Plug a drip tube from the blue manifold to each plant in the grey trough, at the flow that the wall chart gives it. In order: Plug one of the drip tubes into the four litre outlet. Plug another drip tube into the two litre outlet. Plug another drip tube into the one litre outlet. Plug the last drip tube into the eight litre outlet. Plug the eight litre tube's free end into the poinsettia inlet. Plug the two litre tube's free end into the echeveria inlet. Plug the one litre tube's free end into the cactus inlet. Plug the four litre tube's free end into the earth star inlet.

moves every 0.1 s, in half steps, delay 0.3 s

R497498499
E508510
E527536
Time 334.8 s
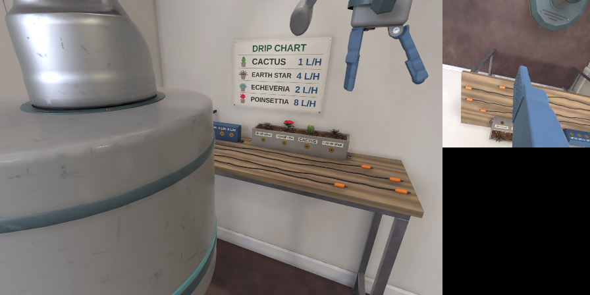C523 R566523368499600500414500551090e507387347

E552569
E573597
E580607
E572595
E549565
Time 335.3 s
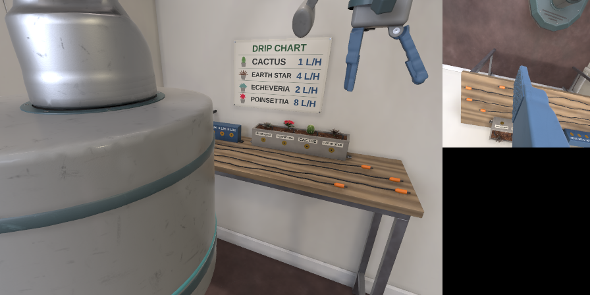C523 R566523368499600500414499551090e507387347

hold
hold
hold
hold
hold
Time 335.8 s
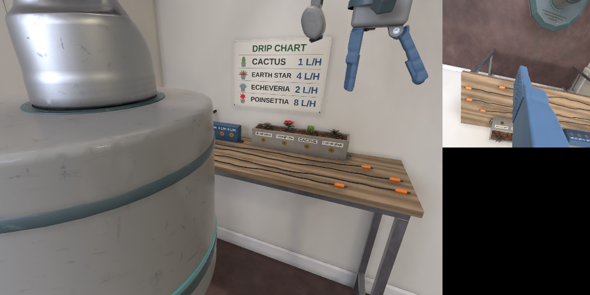C523 R566523368499600500414499551090e507387347

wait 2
B503505500
B509514500
B517525500
B524535501
B530544501
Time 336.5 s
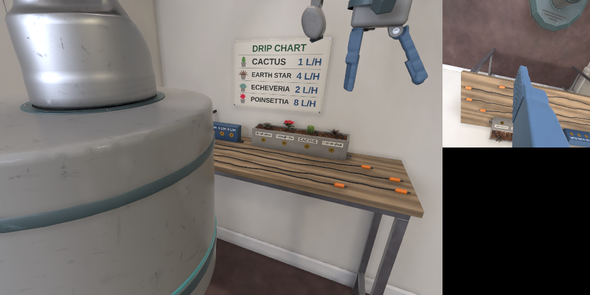C523 R565523369499600500414499551090e506387348

B534550500
B537554500
B538555501
B538555501
B535551501
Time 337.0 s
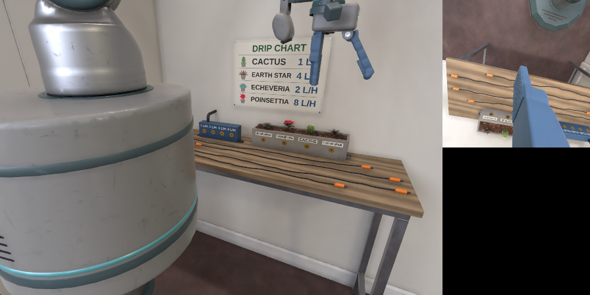C523 R554523393499600500414500551090e497387368

B531546501
B526538501
B519528500
B512517500
hold
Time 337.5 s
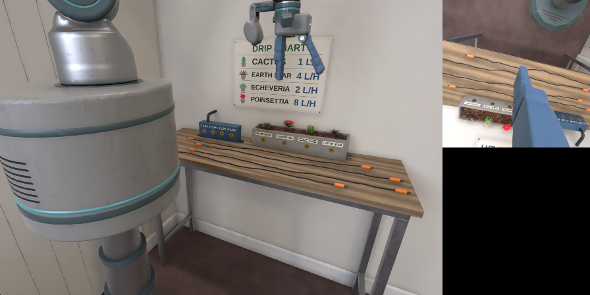C523 R540523424499600499414500550090e482387402

hold
hold
hold
hold
hold
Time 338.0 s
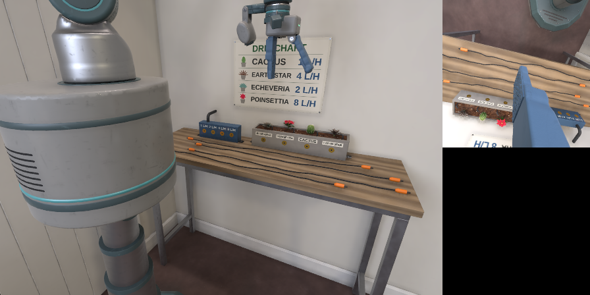C523 R538523428499600500414500550090e479387406

hold
hold
hold
hold
hold
Re497506499
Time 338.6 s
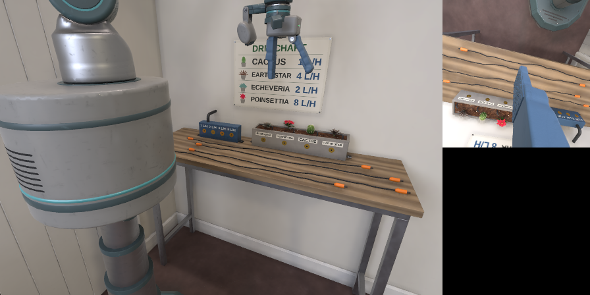C523 R538523428499600500414499550090e479387407

R497496499
Re492510498
Re492512498
Re489516497
Re489514497
Re488516495
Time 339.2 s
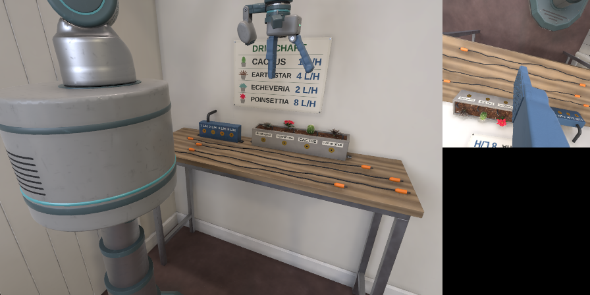C523 R538523428499600500414500550090e478388406

Re486518497
Re485520495
R497496499e484522496
Re483524494
Re483526494
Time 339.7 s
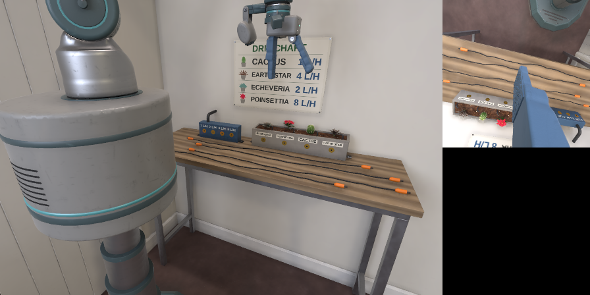C523 R538523428499600500414500550090e474393404

Re483526494
Re483528494
R496496500e480532493
Re480534493
Re480534493
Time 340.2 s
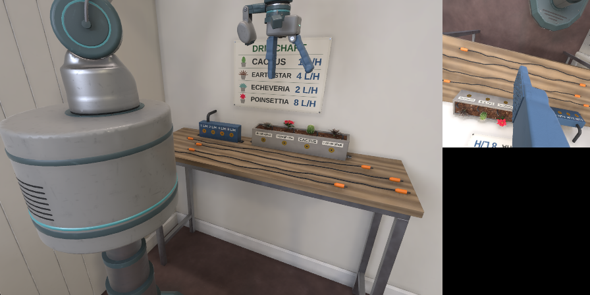C523 R538523428499600500414500550090e470397403

Re483534494
Re483536494
Re483538494
Re483538494
Re485538495
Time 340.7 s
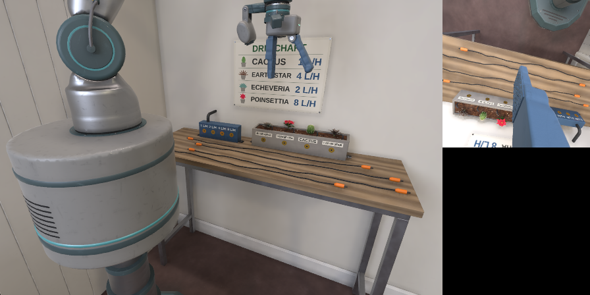C523 R538523428499600500414500550090e464406401

Re485538495
Re485540495
Re485540495
Re488540495
Re488540495
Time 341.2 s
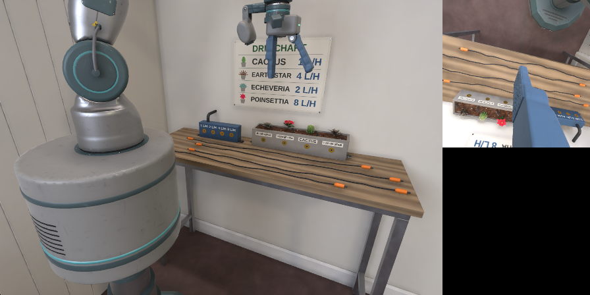C523 R538523428499600500414500550090e458417399

R496498498e488540495
Re489540497
Re491540496
Re492542498
Re492542498
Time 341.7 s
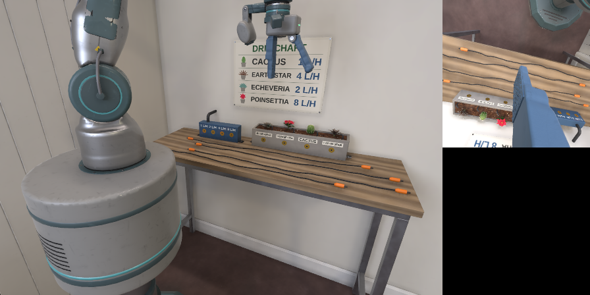C523 R538522428499600500414500550090e454427397

Re493542497
Re495542499
Re495542499
Re495542499
Re497542499
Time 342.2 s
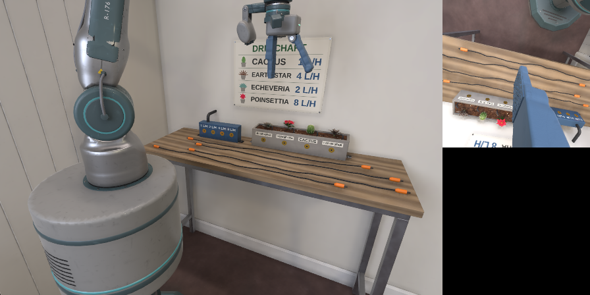C523 R538523428499600500414500550090e452436396

Re497542499
Re497542499
Re500542500
Re500542500
Re500542500
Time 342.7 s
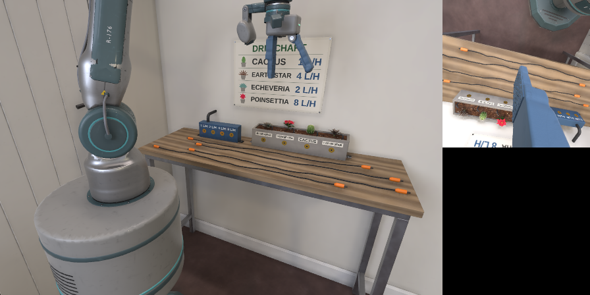C523 R538522428499600500414500550090e450446396

Re501542502
Re503540501
R495500499e503534501
Re503528501
Re504524502
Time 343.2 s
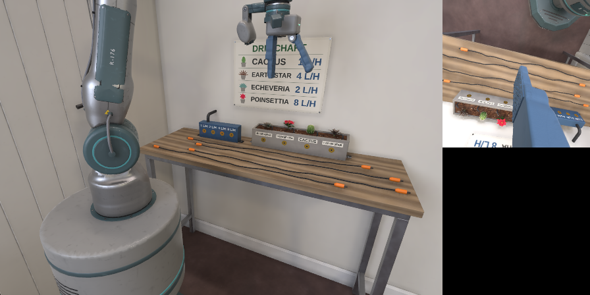C523 R538522428499600500414500550090e450459396

Re504524502
Re505522501
hold
Re504514502
hold
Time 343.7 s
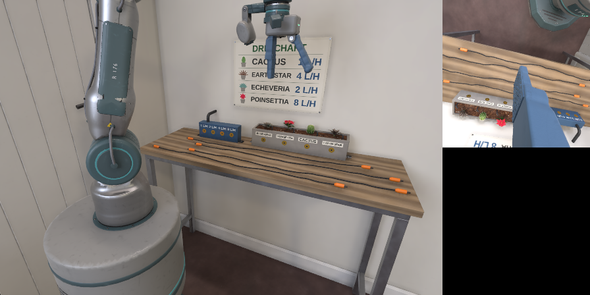C523 R538523428499600500414500550090e450465396

R497500499e504514502
Re503508501
hold
hold
hold
